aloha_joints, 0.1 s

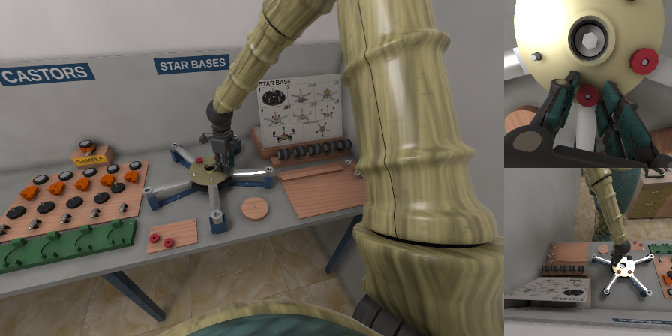R joints 139 13 15 106 -31 -39 161, 729 -187 93, 1 0 -100, 74 -67 1, 34. Torso joints 577. Base. Head -24 42. Camera 127 -34 625, 68 -30 -66, -40 -91 0
[2.426, 0.219, 0.257, 1.857, -0.549, -0.675, 2.805, 0.31, 0.577, 0.000, 0.000, 0.000, -0.417, 0.725]

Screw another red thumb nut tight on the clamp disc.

[2.426, 0.217, 0.256, 1.858, -0.551, -0.674, 2.805, 0.35, 0.577, 0.000, 0.000, 0.000, -0.415, 0.725]
